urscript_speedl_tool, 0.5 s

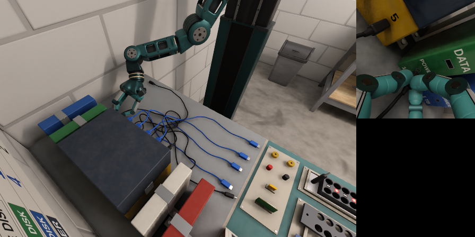R -228 495 429, -53 48 -70, -84 -44 33, 1, tips 0 -13 151, 1 1 146, -12 7 151. Base. Camera 542, 2 77 64, 100 -3 0

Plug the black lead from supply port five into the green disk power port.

speedl(in_tool([0.010, 0.006, 0.017, -0.07, 0.06, -0.06]), a=5)
rq_move(255)
set_thumb([0.000, -0.001, 0.000])
set_index([0.004, 0.002, 0.004])
set_middle([-0.002, 0.000, 0.002])
set_base([0.000, 0.000, 0.000])
